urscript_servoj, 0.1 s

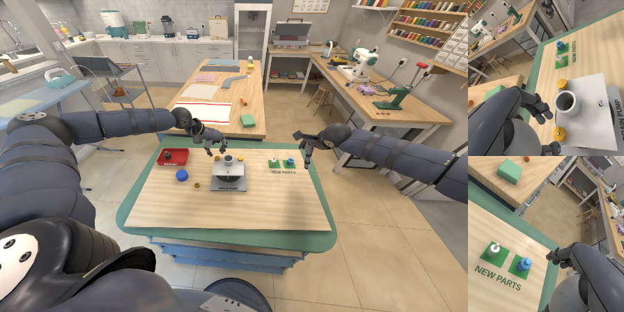R joints 91 24 -105 79 -117 50 -126, 671 -72 168, 0 0 -100, 97 24 0, 96, tips 15 -12 123, 21 106 124, 4 106 125, -13 107 122, -28 104 102. L joints 92 66 -106 101 93 -39 -8, 551 288 165, 0 0 -100, -77 63 0, 34, tips 15 -23 124, 24 -71 125, 6 -71 125, -10 -40 66, -21 -39 59. Torso joints 795. Base. Head 22 46. Camera 125 31 648, 65 26 -72, 38 -93 0
servoj([1.5867, 0.4239, -1.8247, 1.3728, -2.0337, 0.8800, -2.2036]) # right
rq_move(0) # right
set_thumb([0.015, -0.012, 0.123]) # right
set_index([0.021, 0.106, 0.124]) # right
set_middle([0.004, 0.106, 0.125]) # right
set_ring([-0.013, 0.107, 0.122]) # right
set_little([-0.028, 0.104, 0.102]) # right
servoj([1.6053, 1.1573, -1.8453, 1.7564, 1.6217, -0.6869, -0.1310]) # left
rq_move(166) # left
set_thumb([0.015, -0.023, 0.124]) # left
set_index([0.024, -0.071, 0.125]) # left
set_middle([0.006, -0.071, 0.125]) # left
set_ring([-0.010, -0.040, 0.066]) # left
set_little([-0.021, -0.039, 0.059]) # left
set_torso([0.795])
set_base([0.000, 0.000, 0.0000])
set_head([0.3854, 0.7990])

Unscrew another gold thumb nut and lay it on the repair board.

servoj([1.5935, 1.1543, -1.8457, 1.7502, 1.6234, -0.6770, -0.1418]) # left
set_little([-0.021, -0.039, 0.060]) # left
